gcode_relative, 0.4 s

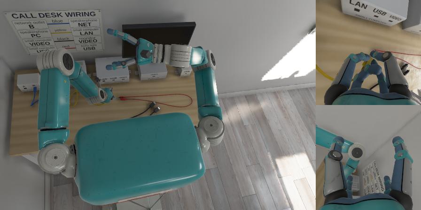R 305 50 630, 27 96 -7, 96 -27 -4, 126, tips 0 -73 123, 72 0 123, 0 72 123, -72 0 123. L 439 71 79, 43 -32 -84, 67 -50 54, 0, tips 0 15 124, 5 0 120, 0 17 79, -15 0 123. Base. Camera -165 91 1196, 40 -22 -89, -21 -97 15

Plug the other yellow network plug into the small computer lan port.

T2 G91 G1 X18.5 Y-1.3 Z-7.7 A-0.8 B-1.2 C14.9 S0.0
